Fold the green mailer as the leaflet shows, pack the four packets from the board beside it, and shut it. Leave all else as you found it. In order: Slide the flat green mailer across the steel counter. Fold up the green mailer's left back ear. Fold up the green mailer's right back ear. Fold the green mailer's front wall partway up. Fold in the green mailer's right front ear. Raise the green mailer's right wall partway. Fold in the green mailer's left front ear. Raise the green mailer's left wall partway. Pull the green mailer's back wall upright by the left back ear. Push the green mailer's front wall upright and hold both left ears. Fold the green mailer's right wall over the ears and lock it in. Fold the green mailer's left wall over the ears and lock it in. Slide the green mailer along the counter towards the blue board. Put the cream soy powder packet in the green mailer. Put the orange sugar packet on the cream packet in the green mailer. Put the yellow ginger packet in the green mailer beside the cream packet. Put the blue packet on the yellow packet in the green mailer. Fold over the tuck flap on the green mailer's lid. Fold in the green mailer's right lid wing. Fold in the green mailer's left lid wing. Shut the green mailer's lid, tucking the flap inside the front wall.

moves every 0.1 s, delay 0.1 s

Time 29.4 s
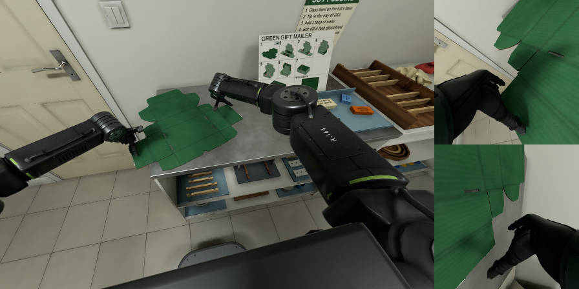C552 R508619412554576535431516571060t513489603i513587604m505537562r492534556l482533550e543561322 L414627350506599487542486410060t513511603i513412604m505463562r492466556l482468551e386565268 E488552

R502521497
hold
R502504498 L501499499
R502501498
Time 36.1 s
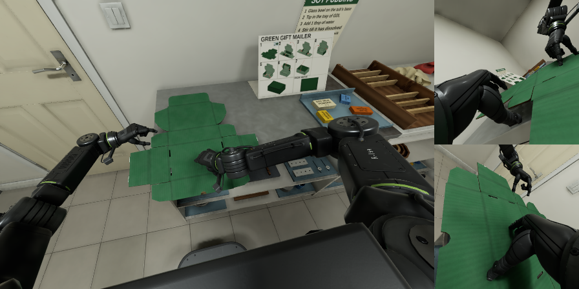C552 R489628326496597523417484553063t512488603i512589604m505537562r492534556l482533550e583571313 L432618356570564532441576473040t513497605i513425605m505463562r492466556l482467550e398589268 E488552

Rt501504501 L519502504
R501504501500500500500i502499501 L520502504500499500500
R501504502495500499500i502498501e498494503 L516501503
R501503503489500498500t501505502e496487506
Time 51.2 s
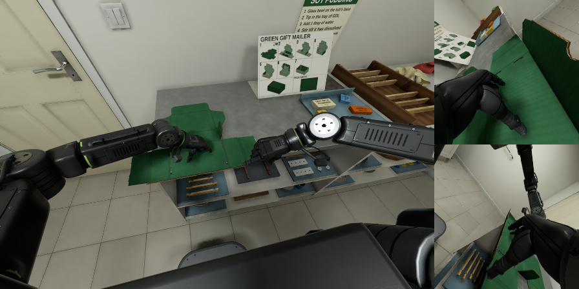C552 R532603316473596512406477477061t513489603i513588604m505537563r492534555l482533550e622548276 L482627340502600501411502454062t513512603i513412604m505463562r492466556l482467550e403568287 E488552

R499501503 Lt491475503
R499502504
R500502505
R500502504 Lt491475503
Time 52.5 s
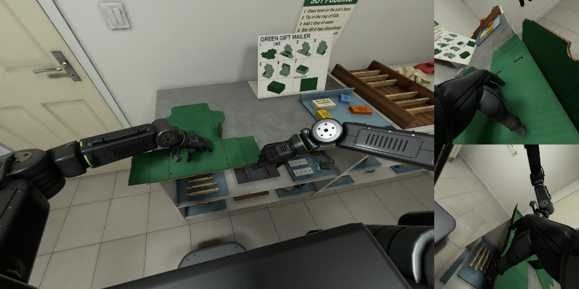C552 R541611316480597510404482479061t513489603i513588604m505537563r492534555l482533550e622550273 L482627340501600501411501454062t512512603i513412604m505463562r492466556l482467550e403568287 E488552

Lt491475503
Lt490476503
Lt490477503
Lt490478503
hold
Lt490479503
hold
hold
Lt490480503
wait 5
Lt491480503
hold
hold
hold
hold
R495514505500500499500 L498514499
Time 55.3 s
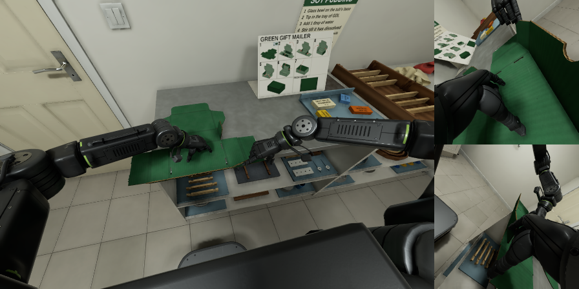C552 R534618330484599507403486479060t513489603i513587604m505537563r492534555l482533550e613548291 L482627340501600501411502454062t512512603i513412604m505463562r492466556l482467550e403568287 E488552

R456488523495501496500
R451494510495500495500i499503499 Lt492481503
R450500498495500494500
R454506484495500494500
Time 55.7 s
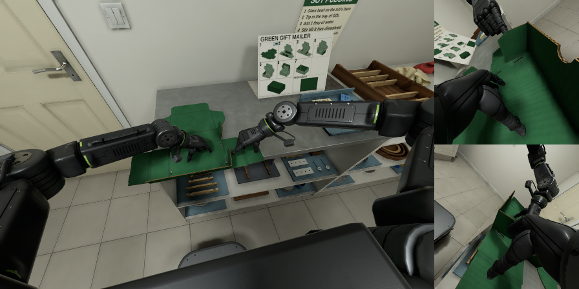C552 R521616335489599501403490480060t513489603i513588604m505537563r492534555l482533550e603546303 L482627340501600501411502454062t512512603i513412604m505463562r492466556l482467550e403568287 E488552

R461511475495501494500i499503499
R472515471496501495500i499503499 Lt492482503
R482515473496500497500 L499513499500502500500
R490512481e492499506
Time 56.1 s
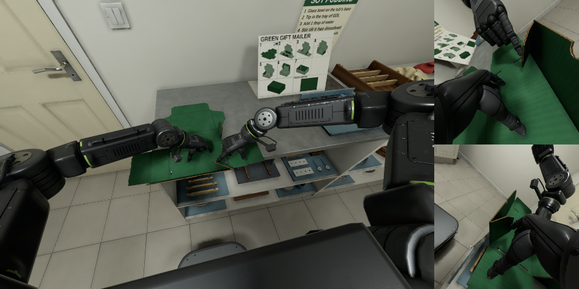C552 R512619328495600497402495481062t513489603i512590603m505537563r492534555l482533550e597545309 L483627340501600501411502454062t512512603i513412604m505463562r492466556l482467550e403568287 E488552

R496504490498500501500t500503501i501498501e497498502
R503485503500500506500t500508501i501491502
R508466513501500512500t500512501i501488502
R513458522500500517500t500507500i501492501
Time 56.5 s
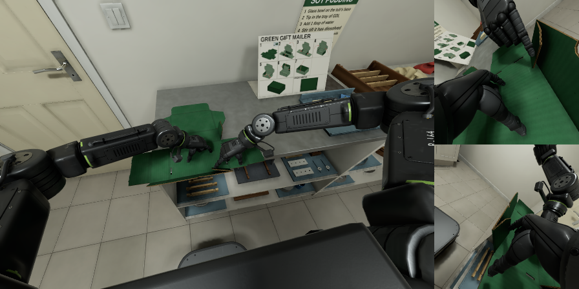C552 R511617325491599496402490481050t513497605i512582605m505537563r492534555l482533550e598545308 L483628340502600501411502454062t513512603i513412604m505463562r492466556l482467550e403568287 E488552

R517461528499500521500t499505500i500495500
R526474528497500523500t500505501i500495501
R535487524496500524500t501519500i501481500m500500498r500500498l500500499
R545499517495500524500t502531496i502469496m500500497l501500498 Lt491483503
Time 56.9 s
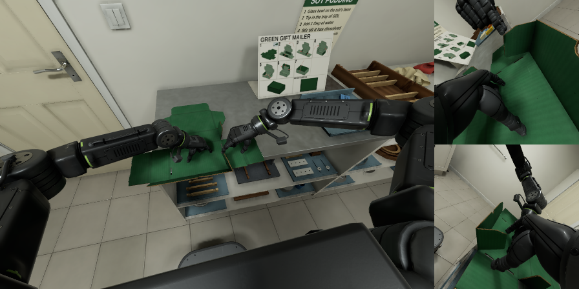C552 R517607333469595493407469481036t513505605i513572606m505537562r492534555l482533550e606550300 L483628340502600501411502454062t513512603i513413604m505463562r492466556l482467550e403569287 E488552

R553508512495500524500t500501500i500500499m500500501r500500501l501500500e523528468
R558515508495501524500t499487500i499515500m500500502l500500501e519529470
R561521507496501523500m500500502e514532473 L498513499
R560528507496500523500e506541477
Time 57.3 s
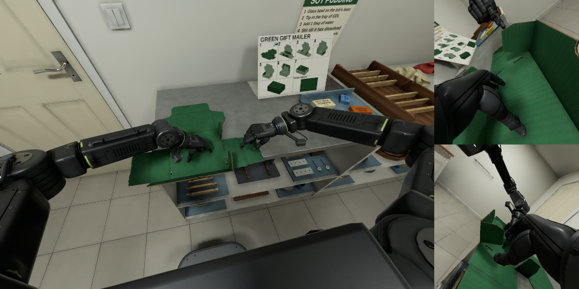C552 R532610336447584489418446484036t513507605i513573606m505537563r492534556l482533550e612559291 L483627340502600501411502454062t512512603i513413604m505463562r492466556l482467550e403569286 E488552

R557534506496500522500e498549482
R541541502496500517500e492547489 Lt491482503i502512503
R521545497
R495541492e489532496
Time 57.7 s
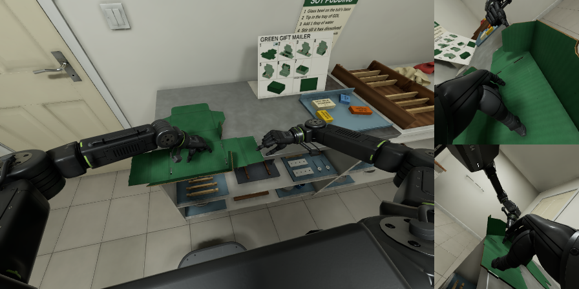C552 R546620336431571486430430486040t512503605i512576605m505537563r492534556l482533550e611572287 L482627340502600501411502454062t512512603i513413604m505463562r492466556l482467550e402569286 E488552

R476529491500501500500e491526495 Lt492481503
R469498493501500497500e500509493
R470466498501500493500
R474447501502500491500
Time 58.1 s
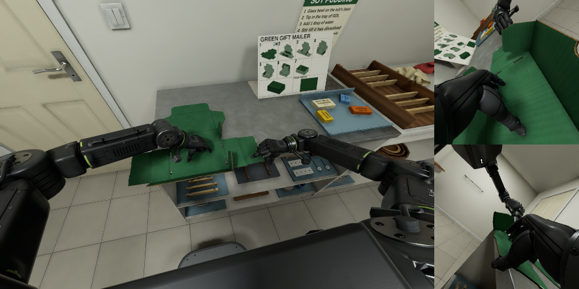C552 R540625334431571486430430486041t512503605i512576605m505537563r492534556l482533550e609578286 L482627340502600501411502454062t512512603i513413604m505463562r492466556l482467550e403568286 E488552

R474443502502500490500
R471448503502501490500 Li503512503
R467453502502501490500
R462458501502500490500 Lt492482503
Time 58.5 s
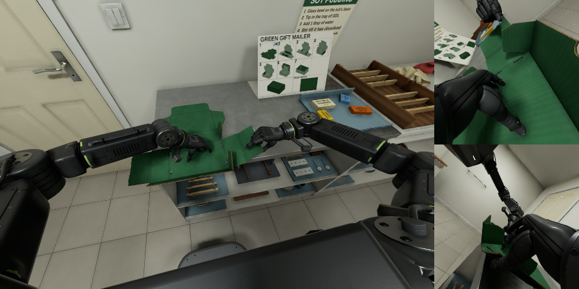C552 R531607335441580488422440485041t513502604i512576605m505537563r492534556l482533550e612570287 L482627340502600501411502454062t512512603i513413604m505463562r492466556l482467550e403568287 E488552

R458462500502500489500t500502500
R453468500502500489500e486492524
R450474499502500490500e481493528
R447480498503500490500t499503500 Lt492483503
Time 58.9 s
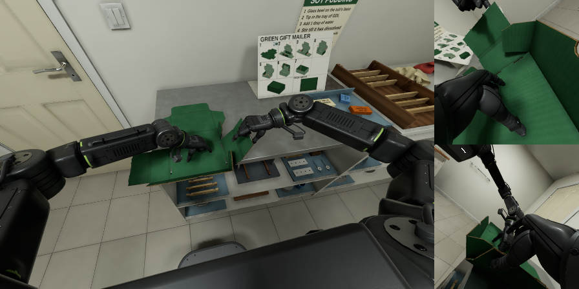C552 R519597335450586489416449483042t514502604i512576605m505537563r492534556l482533550e610568291 L482627340502600501411502454062t512512603i513413604m505463562r492466556l482467550e403568287 E488552

R448485498503500491500
R465482503502501491500t498503500
R486477508502503490500 L497510499
R506475515502505488500 L493493499500502500500t492484503
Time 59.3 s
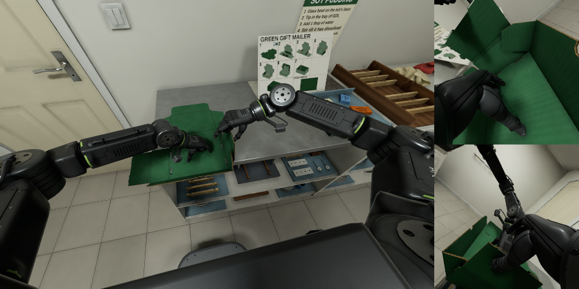C552 R506591335460591492410459483041t512503604i512576605m505537563r492534556l482533550e602565301 L483627340502600501411502454062t512512603i513413604m505463562r492466556l482467550e403568286 E488552

R516479518502508485500 L488473497500503500500e487484495
R519487520502510483500 L477457494501504499500t493486502e477475489
R514495517503511482500t500498500i500503500 L467446487501505499500t501499500i499498500
R491505509502511483500t501490500i500509500 L457449478501506499500t506510499i498489498
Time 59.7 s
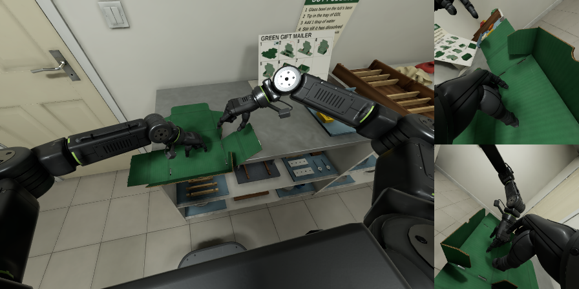C552 R511586339475597496404475491040t512504604i512576605m505537563r492534556l482533550e603559301 L477618337502600501410502457042t505497605i515423607m505463562r492466556l482467550e397562282 E488552

R465514503502510484500t501485499i500513498 L451456472501507499500t507513498i497488497
R443523500501510486500e455498535 L447466466502508499500
R434530498501509488500e447502536 L446474460503508498500t503505499
R437538497501508490500e447506531 L448481453504509498500
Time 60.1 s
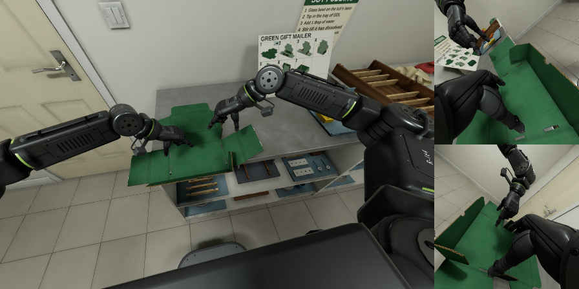C552 R502591341490599499401490500059t513490603i512586605m505537563r492534556l482533550e596558307 L464607330503600503407504463059t512509604i513412604m505463562r492466556l482467550e388558274 E488552

R445547495501506492500e451513524 L451485448506509498500
R460557495e462522514 L454489443506509498500
R474566495501502498500e475528505 L456494441506509498500
R486569496 L460500439506508498500
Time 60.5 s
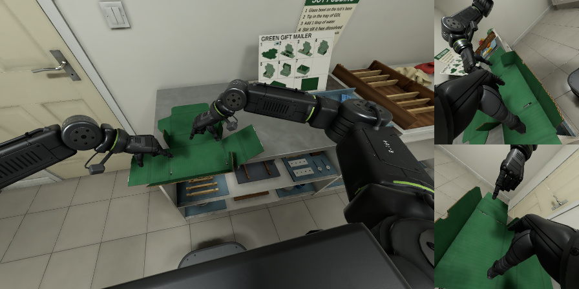C552 R487605341498600499400498506059t513489603i512586605m505537563r492534556l482533550e582561316 L449602315506599509404509472060t513510603i512411604m505463562r492466556l482467550e376555254 E488552

R493567496 L464507440506507498500
R497557497 L472523448505506498500
R499545497 L479540459503505499500
R500529498 L488555476
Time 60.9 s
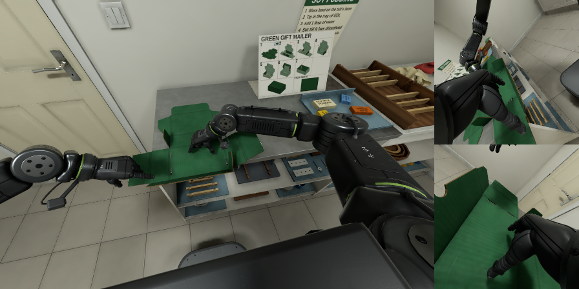C552 R484626340498600499400498506059t513489603i512586605m505537563r492534556l482533550e576572315 L438607298510598516403513481060t513510603i512411604m505463562r492466556l482467550e370553228 E488552

L495560490501502500500
R502511499 L499547498
Rt501503501i501504499 L501529501
hold
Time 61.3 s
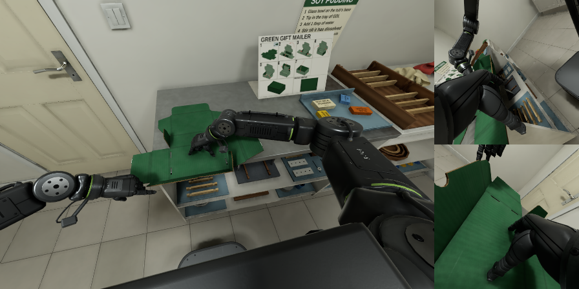C552 R483628341498600500400498507062t512487602i512586605m505537563r492534556l482533550e576573316 L436623296511598517403514482060t513510603i512411604m505463562r492466556l482467550e371557230 E488552

Ri501505498
Rt500504501
hold
Rt500505502i501505498
hold
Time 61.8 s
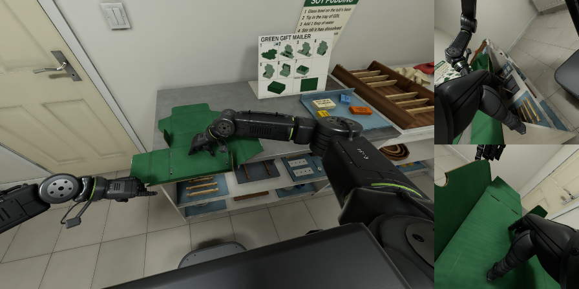C552 R483627341499600500400499507062t513487602i513587604m505537563r492534556l482533550e575572316 L436624296511598517402514482060t513510603i512411604m505463562r492466556l482467550e371557230 E488552

Rt500506502i501506498 L501500502
hold
Rt500506502
Rt501507502 L501499502
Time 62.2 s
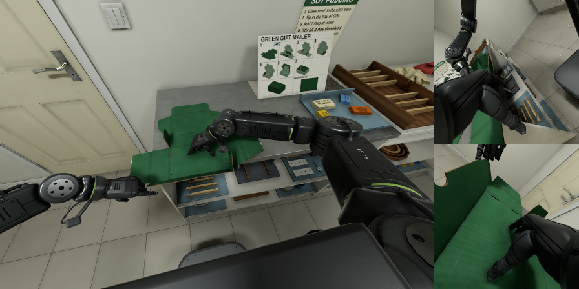C552 R483628341499600500400499507064t512487602i513591603m505537563r492534556l482533550e575572316 L436624296511598517402514482060t513510603i512411604m505463562r492466556l482467550e371558230 E488552

hold
Ri501501500 L502499501
Rt501508503i501500500
hold
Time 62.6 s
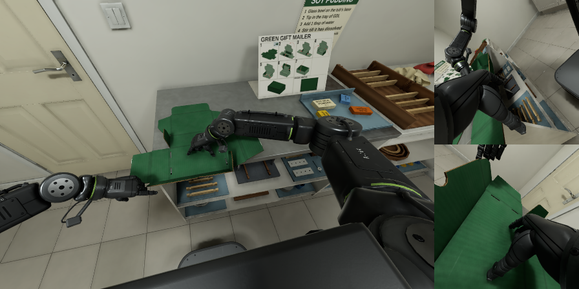C552 R483628341500600500400500507064t513487602i513592603m505537563r492534556l482533550e575572316 L436624297511598517402514482060t513510603i512411604m505463562r492466556l482467550e371558230 E488552

Rt501509503i501499501 L500502501
R502511499i500498501 L498505504
Rt500510503 L493500514499500500500
Ri500498501 L488487529498500499500
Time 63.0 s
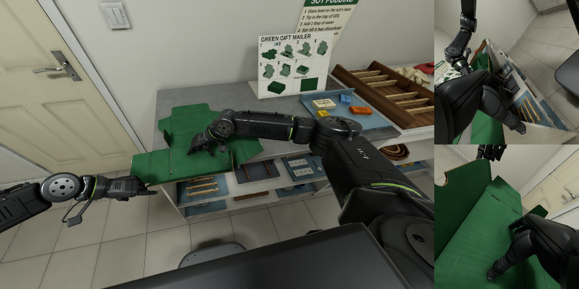C552 R483628341500600500400500507064t513488603i513591603m505537563r492534556l482533550e575572316 L436624298511598516402514482060t513510603i512411604m505463562r492466556l482467550e371558231 E488552

Ri500497501 L489477541496500499500e503500528
Rt501511503 L499473547495500499500e505500538
L513477545494499500500
Rt501512503i501496501 L527482540494499501500i500499500
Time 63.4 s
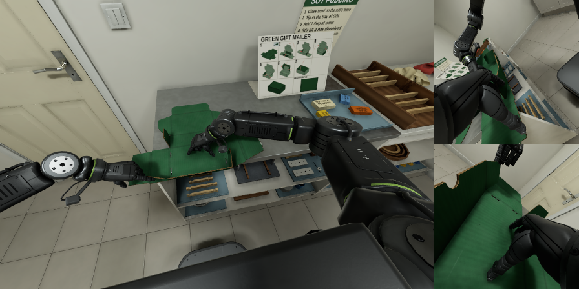C552 R483628341500600500400500507064t512487602i513591603m505537563r492534556l482533550e575572316 L434618310512599512403514482060t513510603i513413604m505463562r492466556l482467550e372558241 E488552

Ri501496502 L537489532493499503500
Rt501513504 L545495522493499504500i500497499
Ri500495502 L548502510493500504500i499497499
Rt500514504 L548509498493500504500i499496499
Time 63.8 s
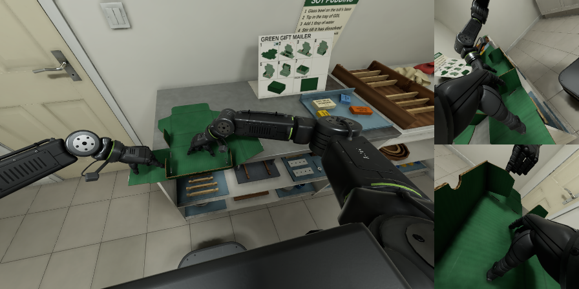C552 R483627341500600500400500507064t513487602i513591603m505537563r492534556l482533550e575572316 L446615318508600504402509480060t513510603i513413605m505463562r492466556l482467550e377560256 E488552

Rt500514504i500494502 L543514489494500503500
Rt500514504 L534517483495500502500i500497499e509505516
Rt500515504 L523514484i500497499e506504509
Ri500494502 L512510489498500500500e502502503
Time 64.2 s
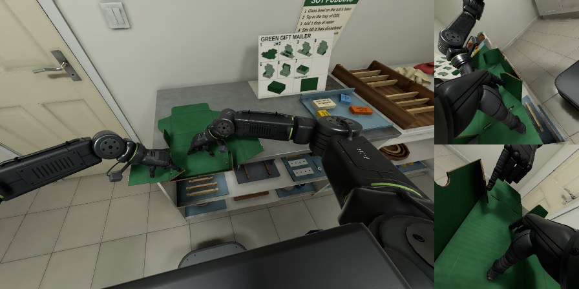C552 R483628341499600500400499507063t513488603i513591603m505537563r492534556l482533550e575572316 L457620314505600498402505480061t513510603i512410603m505463562r492466556l482467550e380562262 E488552

Ri500493502 L502495497500500497500t500495501i501506501e497497496
L492474504504500492500t500489501i501513502
L483460512506500487500t500492501i501510502
Rt500516504i500492503 L477457519507500482500t500495500i500507501
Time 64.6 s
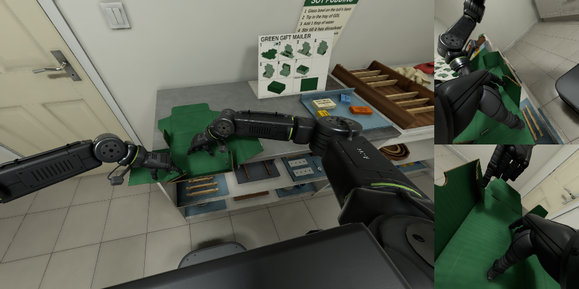C552 R483627341500600500400499507063t513488603i513591603m505537563r492534556l482533550e575572316 L456615314512599500403511480047t513502605i513421605m505463562r492466556l482467550e378560259 E488552

L470467519507500479500t500495500i500504500
Rt501516504i500491503 L463480514506500477500t500490501i500511501m500500499r500500499
L456493504506499476500t501474499i502526498m500500497r500500497l500500498
L449504494505499476500t499500500i500499500m500500501r500500499l500501500
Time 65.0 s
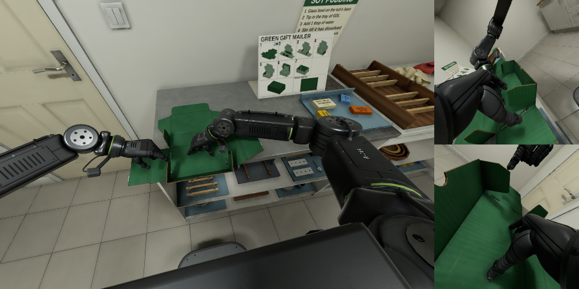C552 R483627341500600500400499507062t513488603i513590603m505537563r492534556l482533550e575572316 L447606318534594506408534482030t513491605i513433606m505463561r492466555l482467549e375562251 E488552

Rt500517504 L445512487505499476500t500506499m500500501r500500501
Ri500491503 L443518483505500477500l500500501
Rt501518504 L443523483505500477500r500500501
L443530483505500477500
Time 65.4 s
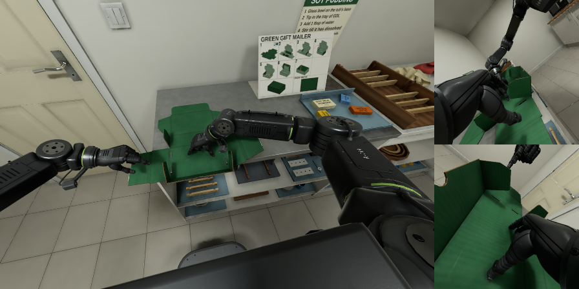C552 R483627341499600500400499507062t512488603i513590604m505537563r492534556l482533550e575572316 L433610315553584510418554483039t513496605i513425606m505463562r492466556l482467550e374565242 E488552

L453536486504500480500e508529493
L472543491503499487500
Rt501519504 L496542497
L519537502e514531505
